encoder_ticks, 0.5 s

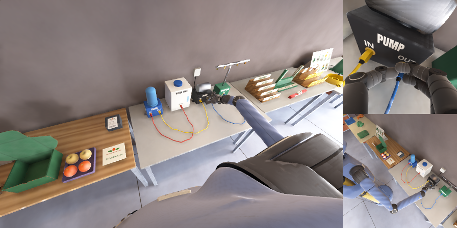R joints 0 48 6 80 -34 -20 121, 806 -757 58, 77 -4 -64, 16 -95 25, 0, tips 0 -14 161, 15 -1 156, -15 17 162. Torso joints 877. Base. Head -24 49. Camera 124 -40 890, 60 -26 -76, -41 -91 0
2052,2593,2119,2963,1658,1826,3425,0,0,-14,161,15,-1,156,-15,17,162,877,0,0,2048,1776,2606

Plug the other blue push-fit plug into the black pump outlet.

2030,2592,2131,2975,1673,1839,3414,20,0,-23,160,15,18,160,-15,22,161,877,0,0,2048,1776,2606
